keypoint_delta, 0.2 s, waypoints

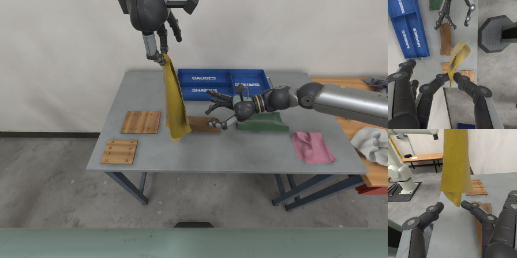R 59 451 373, -93 36 -4, -4 1 100, 34, tips 0 -26 145, 23 102 129, 0 25 147, -23 103 128. L -79 230 388, 7 98 16, -20 17 -96, 0, tips 0 10 145, 23 -77 145, 0 -6 148, -23 -78 145. Base. Head 0 54. Camera 670, 0 81 58, 100 0 0

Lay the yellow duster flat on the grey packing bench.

R498499482495499524504499515t500501500i500500500m500499500r500499501 L501499501500501499496501500t500483491i500500500m500527485r500500500 B500500500 E499500
